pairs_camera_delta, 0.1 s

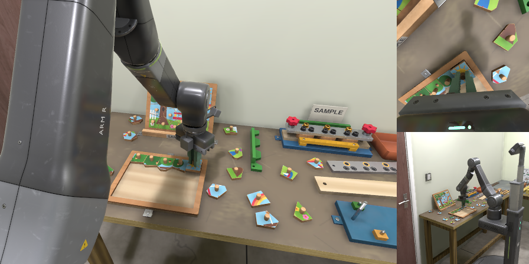R -13 92 694, -2 80 60, 77 40 -50, 11. Base. Camera 1331, 2 -80 -60

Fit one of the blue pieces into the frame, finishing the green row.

position x=-1 y=+5 z=+4 rotation rx=+0.1 ry=+0.2 rz=+0.0 grip=-11 | base forward=+0 left=+0 turn_left=+0.0
